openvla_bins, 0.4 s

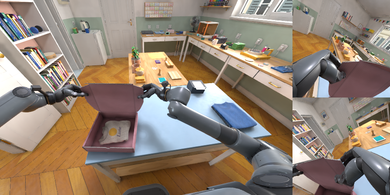R -33 -22 546, -91 31 27, 1 -64 77, 35, tips 17 21 123, 26 72 125, 6 73 124, -15 73 121. L -340 -24 553, 90 19 39, 17 67 -72, 0, tips 17 -38 123, 24 -52 125, 6 -53 125, -13 -53 121. Base. Head -9 43. Camera 579, 0 -73 -68

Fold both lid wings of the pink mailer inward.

128 128 128 128 128 128 60 128 130 128 127 121 127 128 122 128 129 122 128 128 128 128 128 128 128 0 128 128 128 128 128 128 128 128 128 128 128 128 128 128 128 128 128
